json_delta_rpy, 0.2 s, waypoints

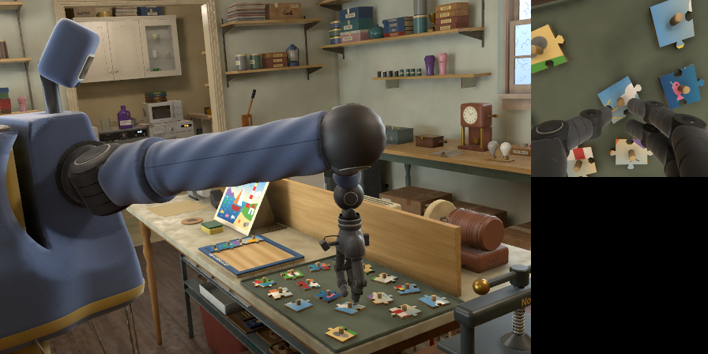R 622 -441 58, 1 2 -100, 44 90 2, 17, tips 0 -20 177, 15 19 178, -15 19 178. Base. Camera -372 -1386 656, 60 78 -20, 78 -62 -8

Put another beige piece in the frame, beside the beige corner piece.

{"arm": {"position": {"x": -1.1, "y": 1.1, "z": -1.4}, "thumb": {"thumb_x": 0.0, "thumb_y": -0.7, "thumb_z": -0.2}, "index": {"index_x": 0.0, "index_y": 0.2, "index_z": -0.1}, "middle": {"middle_x": 0.0, "middle_y": -0.2, "middle_z": 0.0}}}
